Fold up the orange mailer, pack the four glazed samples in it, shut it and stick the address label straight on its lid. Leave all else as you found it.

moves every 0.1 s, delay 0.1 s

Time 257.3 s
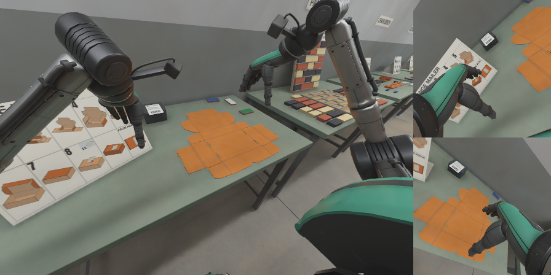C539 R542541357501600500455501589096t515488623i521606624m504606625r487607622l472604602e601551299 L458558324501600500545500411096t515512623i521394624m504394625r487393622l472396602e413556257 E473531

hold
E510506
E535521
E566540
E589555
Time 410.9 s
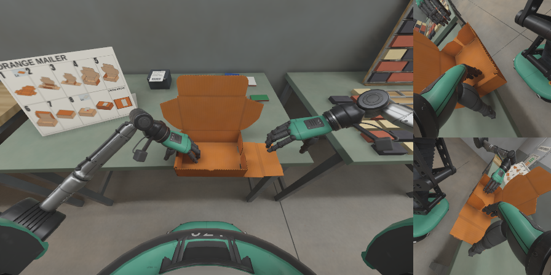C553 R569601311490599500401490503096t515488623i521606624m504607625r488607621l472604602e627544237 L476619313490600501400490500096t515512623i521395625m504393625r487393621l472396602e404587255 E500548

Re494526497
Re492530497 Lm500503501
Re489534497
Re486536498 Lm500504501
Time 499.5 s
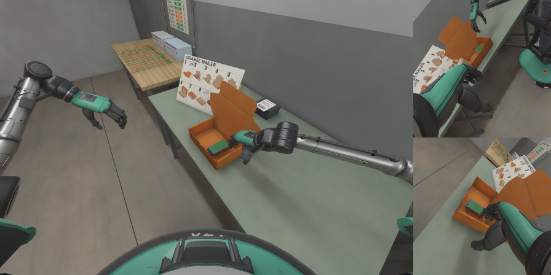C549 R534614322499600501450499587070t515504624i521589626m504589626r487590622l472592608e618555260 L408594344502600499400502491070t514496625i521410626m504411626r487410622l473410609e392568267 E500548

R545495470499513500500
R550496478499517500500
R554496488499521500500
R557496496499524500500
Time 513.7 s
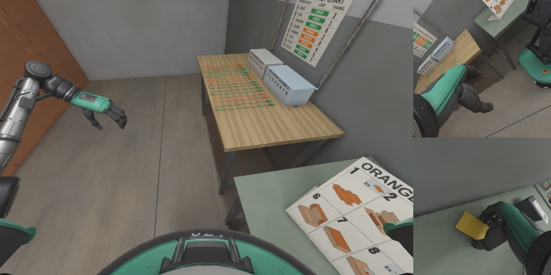C549 R701644262501600500570499428053t515507624i521579626m504569625r487570621l472559609e627545240 L408594344502600499400502491070t514496625i521410626m504411626r487410622l473410609e392568267 E500548

Rt501530496i500485498m500495498r501498500
Rt501530495i500484497m500491497r501496499
Rt500531493i500488497m500485496r500495499l500499500
Rm500484496r500494499l500496500
R500501500
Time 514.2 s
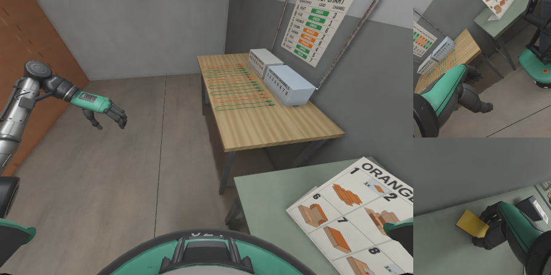C549 R701644262501600500570499428044t516513625i521572625m504571625r488570621l473571609e627545240 L408594344502600499400502491070t514496625i521410626m504411626r487410622l473410609e392568267 E500548

R499495501m501485496
R499488501
R500482499
R500479499
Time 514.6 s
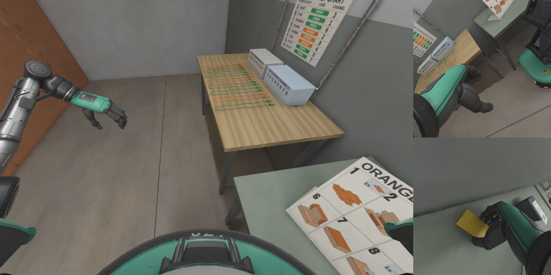C549 R700642262500600500570500429044t517512625i521572625m504571626r487569622l473567609e627543238 L408594344502600499400502491070t514496625i521410626m504411626r487410622l473410609e392568267 E500548

R499479499
R499478499t498531493r501494498
R499471499
R498464498
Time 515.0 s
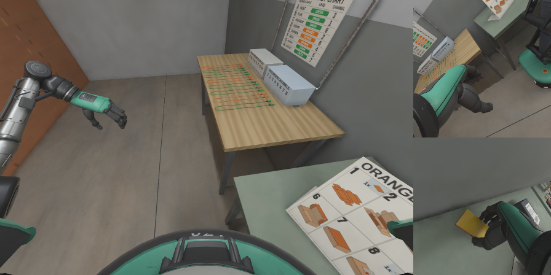C549 R700633262500600500570500428044t517512625i521572625m504571626r487569622l473567609e628537233 L408594344502600499400502491070t514496625i521410626m504411626r487410622l473410609e392568267 E500548

R495460498
R491460498
R487459498e497483474
R484458498
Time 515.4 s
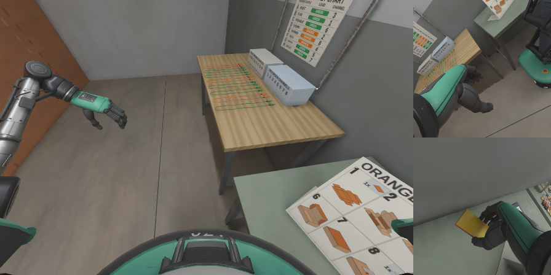C549 R698617262500600500570500428044t517512625i521572625m504570626r488569621l473567609e628528224 L408594344502600499400502491070t514496625i521410626m504411626r487410622l473410609e392568267 E500548

R481458497t497531493i499489498m501485495r500495499
R481460497
R488474499
R496490500
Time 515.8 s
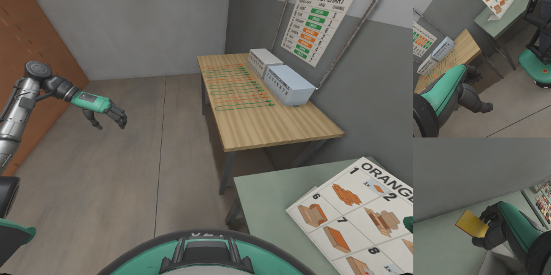C549 R690599261501600500570500428044t516512625i521572625m504571626r487569622l473567609e626521213 L408594344502600499400502491070t514496625i521410626m504411626r487410622l473410609e392568267 E500548

hold
hold
hold
hold
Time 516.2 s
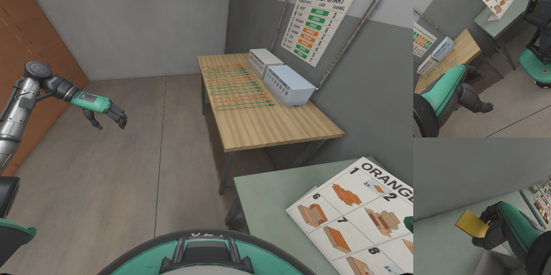C549 R689597261500600500570500428044t516512625i520572625m504571626r487570622l473567609e625520212 L408594344502600499400502491070t514496625i521410626m504411626r487410622l473410609e392568267 E500548

B494500499
Rt496531493i500489498 B483500497
B471501495
R500499493 B460501493
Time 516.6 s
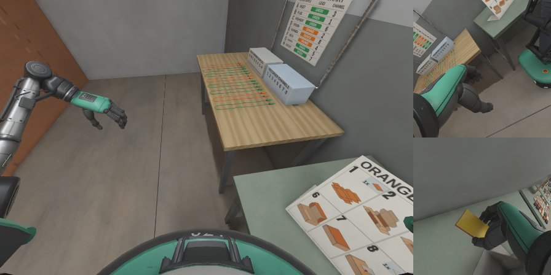C550 R689597260500600499570500428044t516512624i521572625m504571626r487570622l473567609e625520210 L408595343502600498400502491070t514496625i521410626m504411626r487410622l473410609e392568265 E500548

B450501492
B443501491
B438501490
B435501489
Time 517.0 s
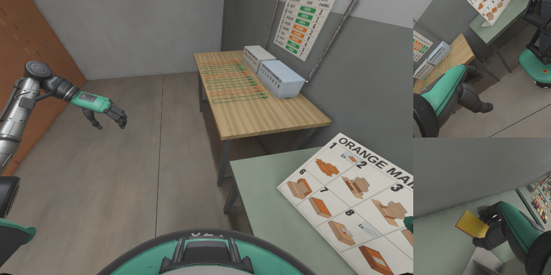C549 R689597261500600500570500428044t514512624i521572625m504571626r487570622l473567609e625520212 L408594344502600499400502492070t514496625i521410626m504411626r487410622l473410609e392568267 E500548

B434502489
Rt499531493i500490498m500484494 B436502489
B440501490
B447501491
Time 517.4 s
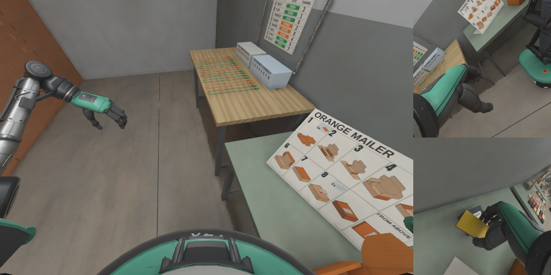C549 R689597261500600500570500428044t514512624i521572625m504571626r487570622l473567609e625520213 L408594344502600499400502492070t514496625i521410626m504411626r487410622l473410609e392568268 E500548

B456501492
B467501494
B478500496
B490500498
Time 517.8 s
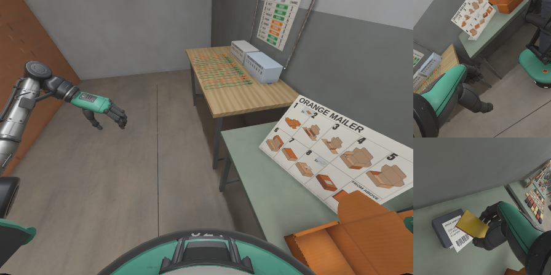C549 R689597261500600501570501428044t514512624i521572625m504571626r487570622l473567609e625521214 L408594344502600499400502491070t514496625i521410626m504411626r487410622l473410609e392569269 E500548

B497500496
B498501490
B497502483
B496503475
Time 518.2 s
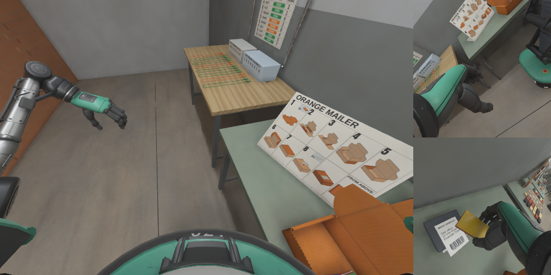C550 R689597261500600500570500428044t514512624i521572625m504571626r487570622l473567609e625520212 L408594343502600499400502491070t514496625i521410626m504411626r487410622l473410609e392568266 E500548

B494503467
B492503460
Rt500531493i500491498r501494498 B492504453
B491506446
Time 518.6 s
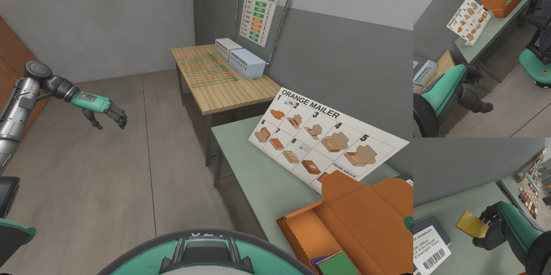C549 R689597261500600500570500428044t514512624i521572625m504571626r487570622l473567609e625520213 L408594344502600499400502491070t514496625i521410626m504411626r487410622l473410609e392568267 E500548

B490506440
B488506435
B487507430
B487508426
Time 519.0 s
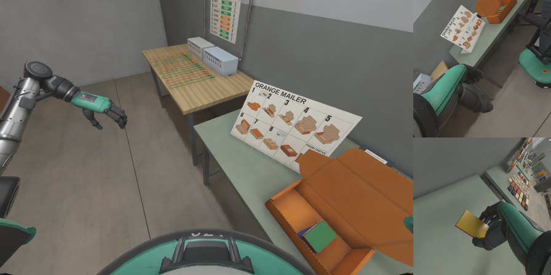C550 R689597261500600500570500428044t515512624i521572625m504570626r488570621l473567609e625520212 L408594344502600499400502491070t514496625i521410626m504411626r487410622l473410609e392568267 E500548

B486508422
B485508420
B485508418
B486509416
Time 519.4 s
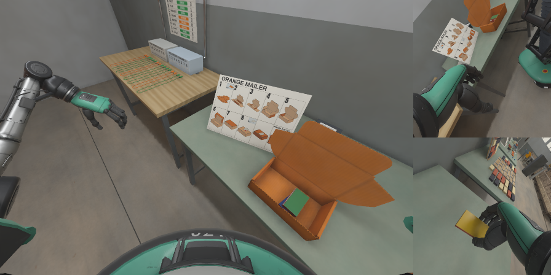C550 R689597261500600500570500428044t515512624i521572625m504570626r488570621l473567609e625520212 L408594344502600499400502492070t514496625i521410626m504411626r487410622l473410609e392568267 E500548

B485509415
B485509416
B485508417
B486508418
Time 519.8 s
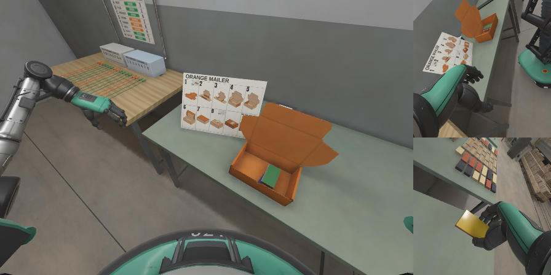C549 R689597261500600500570500428044t515512624i521572625m504570626r488570621l473567609e625520212 L408594344502600499400502492070t514496625i521410626m504411626r487410622l473410609e392568267 E500548

B486508420
Rm501483493r500495499 B486508424
B487507428
B488507432
